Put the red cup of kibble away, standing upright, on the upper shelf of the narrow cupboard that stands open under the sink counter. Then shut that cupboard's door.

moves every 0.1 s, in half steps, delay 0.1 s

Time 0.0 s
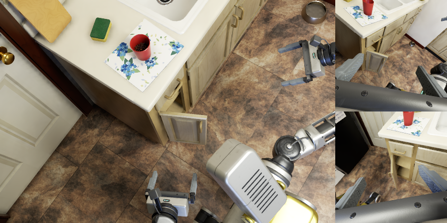C571 R571782381417556502500497600110e643811352 L483769291514555583599488491110e448793206

hold
R489496505501500504500
R474490514501498513500
R454484525501498521500
R436478534502498528500
R424474540502496534500
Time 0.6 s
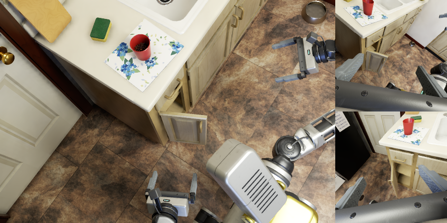C571 R564779385411546502500496600110e642813354 L483769291514555583599488491110e448793206

R421470539502496537500
R421470542502496537500
R421470542502496537500
R421470542502498537500
R423468541502498537500
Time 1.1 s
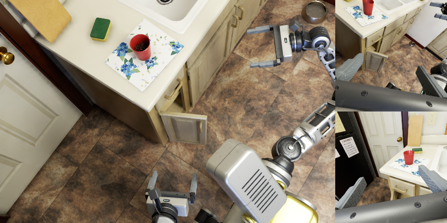C571 R542771396401515498497493600110e635815364 L483769291514555583599488491110e448793206

R424468542502498537500
R424470542502498537500
R426470541501498538500
R426470541501498538500
R424474542501500535500
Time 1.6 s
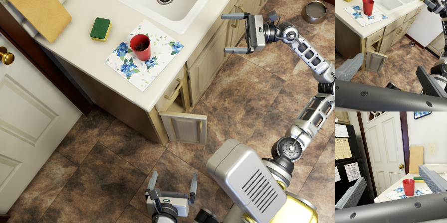C571 R521763407402480496497491600110e625816375 L483769291514555583599488491110e448793206

R419480539501504535500
R414496532501512530500
R415516524500520520500
R429530513498524510500
R446536502499524501500
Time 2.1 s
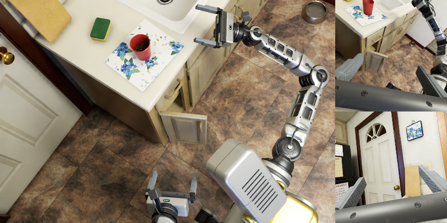C571 R499762416410456505509491599110e609817385 L483769291514555583599488491110e448793206

R455538496500522497500
R455542493497524494500
R448552495495528489500e453550512
R446556496492530483500e449546510
R446554496489528480500
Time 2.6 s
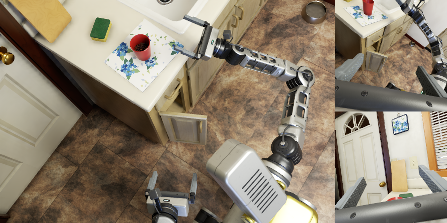C571 R485774415411462527532493594110e599826389 L483769291514555583599488491110e448793206

R449546499486524477500
R449540502484520474500
R453536503482518473500
R457532505481516471500
R460528508481512471500
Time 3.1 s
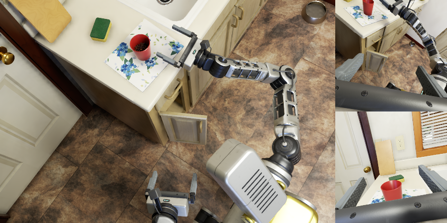C571 R472786415413488549549496587110e583829391 L483769291514555583599488491110e448793206

R460526505479512473500
R462526506478512471500
R463526505478512474500
R467524504481512477500
R473518501485510481500
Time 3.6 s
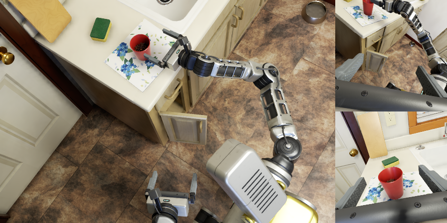C571 R461793417420520557558499581110e566822391 L483769291514555583599488491110e448793206

R483512500489506488500
hold
R499502501499500499500
hold
R500498500
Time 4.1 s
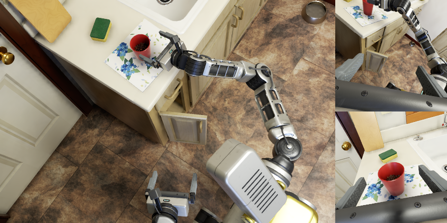C571 R458795417425530558561500579110e559819390 L483769291514555583599488491110e448793206

R497504503499500499500
R490518507496498496500
R480534511495496491500
R473546515490494487500
R467552518489494486500
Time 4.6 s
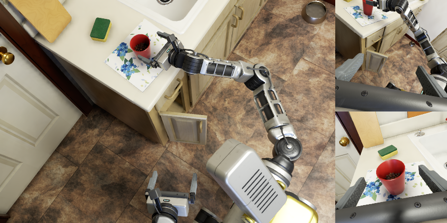C571 R455800419425536556559500580110e557820389 L483769291514555583599488491110e448793206

R466552522490494487500
R463550522495496491500
R464544523497498494500
R468534522
R477524517
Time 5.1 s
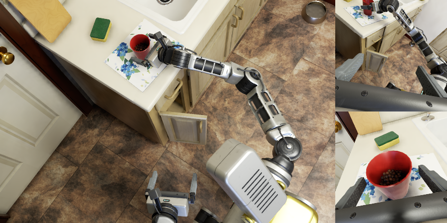C571 R445813425427546550556500583110e550821387 L483769291514555583599488491110e448793206

R484516510
hold
hold
R500498500500500500497
R500500500
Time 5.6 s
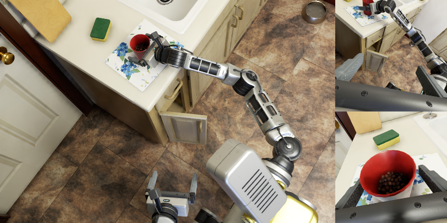C571 R442816426427546550556500583109e547822386 L483769291514555583599488491110e448793206

R500500500500500500497
hold
R500500500500500500497
hold
R500500500500500500497
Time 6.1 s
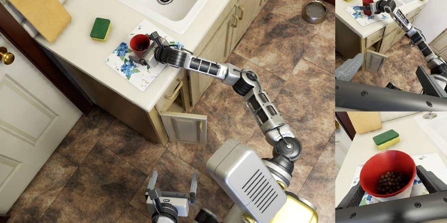C571 R442816426427546550556500583101e547821385 L483769291514555583599488491110e448793206

hold
R500500500500500500497
hold
R500500500500500500497
hold
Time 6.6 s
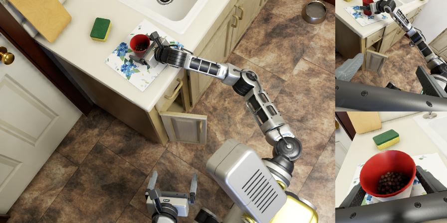C571 R442816426427546550556500583092e547821385 L483769291514555583599488491110e448793206

R500500500500500500497
hold
R500500500500500500497
hold
R500500500500500500497
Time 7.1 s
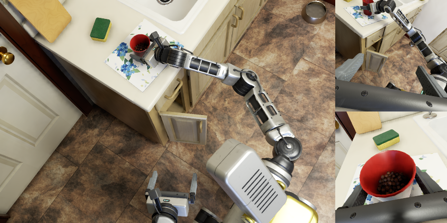C571 R442816426427546550556500583086e547821385 L483769291514555583599488491110e448793206

hold
R500500500500500500497
hold
R500500500500500500497
hold
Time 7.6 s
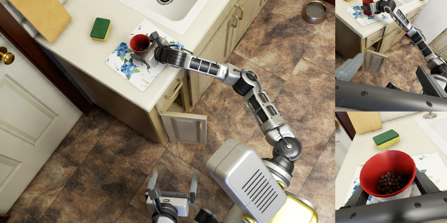C571 R442816426427546550556500583077e547821385 L483769291514555583599488491110e448793206

R500500500500500500497
hold
R500500500500500500497
hold
hold
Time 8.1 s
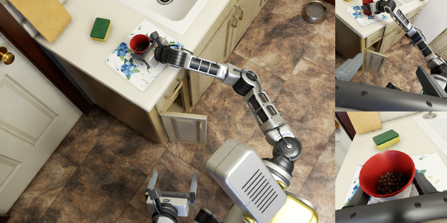C571 R443816427427546550556500583074e547821385 L483769291514555583599488491110e448793206

hold
R501480499
R504462496
R513458488501496501500
R526468481500494500500
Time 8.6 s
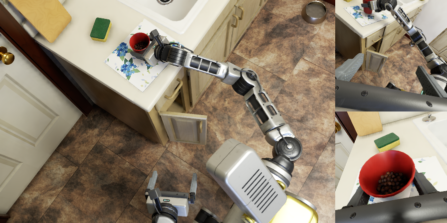C571 R443811426427546550556500583075e546820385 L483769291514555583599488491110e448793206

R544484471500492500500
R559494460500488500500
R572504450500486500500
R579506444499484501500
R583508439499482501500
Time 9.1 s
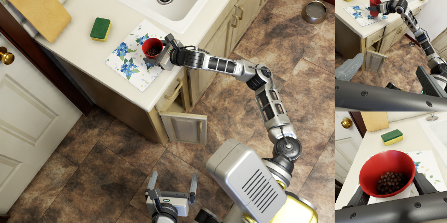C571 R458808415422546542547500588075e560821390 L483769291514555583599488491110e448793206

R585506441500482500500
R580506442499482499500
R576510446499484499500
R564520457500486500500
R550530471500488500500
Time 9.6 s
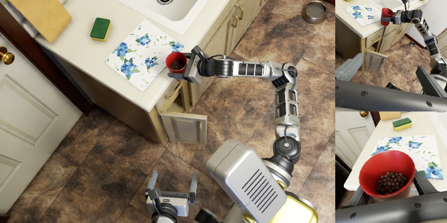C571 R480811400416545530533500594075e584824392 L483769291514555583599488491110e448793206

R537550487499488499500
R530568499499490499500
R524584510500492500500
R521594516500494500500
R521600516500494500500
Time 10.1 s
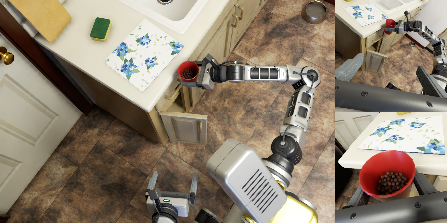C571 R488828399414546522525500597075e603824387 L483769291514555583599488491110e448793206

R521598516500494500500
R521596516500496500500
R518592516500496500500
R515574513
R513554510500498500500
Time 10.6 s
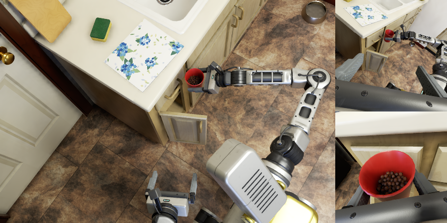C571 R494854403413546518520500598075e612822383 L483769291514555583599488491110e448793206

R507528504
hold
hold
hold
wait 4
R500502500 L500502500
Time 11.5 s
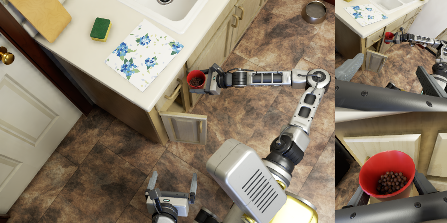C571 R495859404413546517520500598075e613822383 L483769291514555583599488491110e448793206

R500510500e500510500 L500512500e500512500
R500524500e500524500 L500524500e500524500
R500534500e500536500 L500534500e500536500
R500544500e500542500 L500544500e499542499
R500546500e499540501 L500548500e499544496
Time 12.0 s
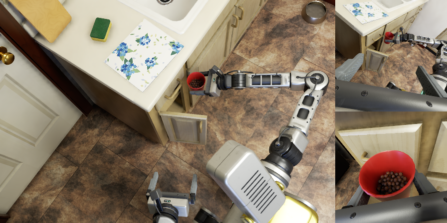C571 R495866404413546517520500598075e613827383 L483775291514555583599488491110e448798205

R500542500e499536501 L500544500e500542497
R499540499e500540500 L500542500e500542500
R500542500e500542500 L500542500e500542500
R501540499e500542500 L500538500e500540500
R500536500e500540500 L500538500e501540501
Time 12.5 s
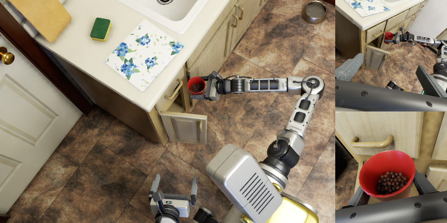C571 R495878404413546517520500598075e613838383 L483788291514555583599488491110e447809205

R500544500e500544500 L500544500e500544500
R500542500e500544500 L500546500e500544500
R501544499e500544500 L500544500e500544500
R500542500e500544500 L500542500e500544500
R500544500e500544500 L500544500e500544500
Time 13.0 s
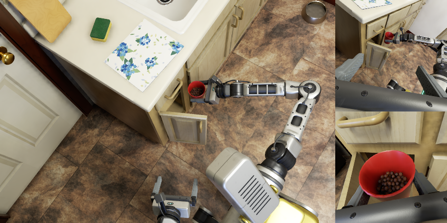C571 R495890404413546517520500598075e613850383 L483799291514555583599488491110e448821205

R500540500e500544500 L501542499e499544501
R500540500e500542500 L501542499e499542501
R500536500e500538500 L500536500e500538503
R500526500e501536499 L500526500e501532504
R500512500 L500514500e501518504
